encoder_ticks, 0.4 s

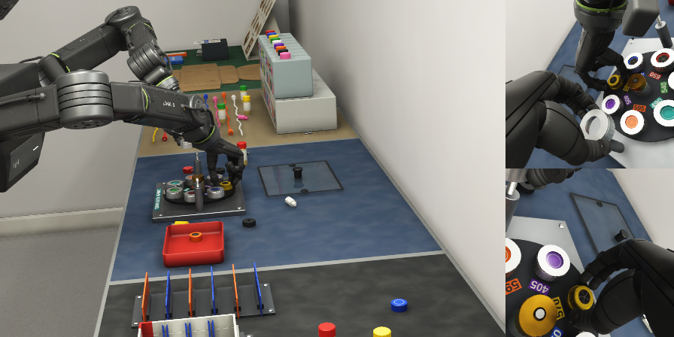R joints 106 19 -115 92 85 -37 32, 551 42 38, 0 0 -100, 67 74 0, 31, tips 12 17 104, 20 61 106, 6 61 105, -9 34 56, -18 33 50. L joints 120 49 -112 128 72 -61 67, 463 112 114, 0 0 -100, -94 33 0, 29, tips 13 -18 104, 20 -60 105, 5 -59 105, -8 -36 47, -19 -35 42. Torso joints 626. Base. Camera 827 -1699 604, -12 95 -29, 99 10 -7
3252,2262,742,3098,3019,1629,2414,31,12,17,104,20,61,106,6,61,105,-9,34,56,-18,33,50,3415,2608,771,3510,2866,1358,2808,29,13,-18,104,20,-60,105,5,-59,105,-8,-36,47,-19,-35,42,626,0,0,2048

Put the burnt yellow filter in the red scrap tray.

3253,2261,742,3098,3018,1628,2416,19,12,23,104,20,54,106,6,55,105,-9,34,56,-18,33,50,3415,2608,771,3510,2866,1358,2808,14,15,-37,99,19,-50,103,5,-50,102,-8,-36,46,-18,-35,42,626,0,0,2048
